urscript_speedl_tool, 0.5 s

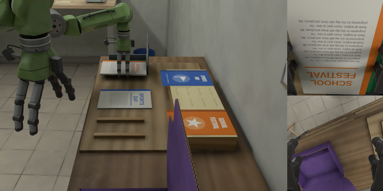R -214 378 579, 0 100 0, 34 0 94, 126, tips 18 -74 147, 18 74 147, -18 74 147, -18 -74 147. L -84 601 1293, -1 100 0, -2 0 100, 126, tips 19 80 143, 18 -80 143, -18 -80 143, -18 81 142. Base. Camera 644, 1 50 86, 100 -2 0

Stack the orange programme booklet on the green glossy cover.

speedl(in_tool([0.000, 0.000, 0.000, 0.00, 0.00, 0.00]), a=5) # right
rq_move(0) # right
set_thumb([0.000, 0.000, 0.000]) # right
set_index([0.000, 0.000, 0.000]) # right
set_middle([0.000, 0.000, 0.000]) # right
set_ring([0.000, 0.000, 0.000]) # right
speedl(in_tool([-0.002, -0.002, 0.005, 0.00, 0.00, 0.00]), a=5) # left
rq_move(0) # left
set_thumb([0.000, 0.026, -0.010]) # left
set_index([0.000, -0.031, -0.013]) # left
set_middle([0.000, -0.023, -0.010]) # left
set_ring([0.000, 0.030, -0.012]) # left
set_base([0.000, 0.000, 0.000])
